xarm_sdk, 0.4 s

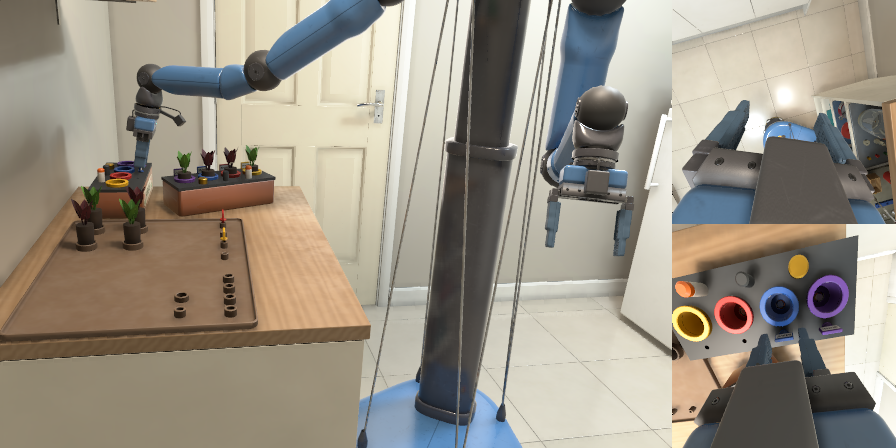R 179 -852 109, 10 -14 -98, -81 -58 0, 40. L 410 273 177, 37 7 -93, 17 -99 -1, 94. Base. Camera 1378 248 495, -87 -37 -33, -41 91 5
right.set_servo_cartesian([178.8, -852.4, 109.4, 179.8, -10.1, -54.4])
right.set_gripper_position(363)
left.set_servo_cartesian([409.7, 272.7, 177.1, -179.6, -22.0, 9.8])
left.set_gripper_position(850)
base.move(0.0, 0.0, 0.0)

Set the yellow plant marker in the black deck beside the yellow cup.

right.set_servo_cartesian([206.8, -822.5, 141.8, 179.8, -10.0, -54.4])
left.set_servo_cartesian([409.6, 272.9, 176.8, -179.7, -22.0, 9.8])
base.move(-0.1, 0.0, 0.0)
